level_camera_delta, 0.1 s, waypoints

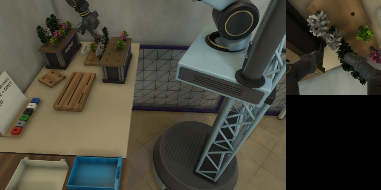R -272 567 1080, 21 94 27, -74 -3 67, 42, tips 0 -34 176, 30 122 159, 0 32 178, -30 125 157. Base. Camera 1521, 0 70 71, 100 0 0

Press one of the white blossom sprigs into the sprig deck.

R502515500500500500500t500500500i500503498m500500500r500500500 B501500500
